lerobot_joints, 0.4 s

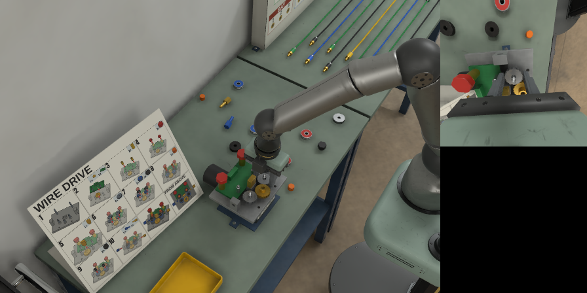R joints -45 22 -13 112 7 47 119, 422 263 107, 0 0 -100, -100 0 0, 41. Torso joints 482. Base. Camera 43 991 1249, 37 -51 -78, -82 -58 -1
{"j1.pos": -45.5, "j2.pos": 22.3, "j3.pos": -13.1, "j4.pos": 111.7, "j5.pos": 6.7, "j6.pos": 46.6, "j7.pos": 118.8, "grip.pos": 37, "t1.pos": 482.1, "forward.pos": 0.0, "left.pos": 0.0, "turn_left.pos": 0.0}

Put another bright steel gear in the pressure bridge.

{"j1.pos": -45.6, "j2.pos": 19.5, "j3.pos": -13.6, "j4.pos": 110.0, "j5.pos": 5.7, "j6.pos": 51.1, "j7.pos": 119.0, "grip.pos": 37, "t1.pos": 482.1, "forward.pos": 0.0, "left.pos": 0.2, "turn_left.pos": 0.0}
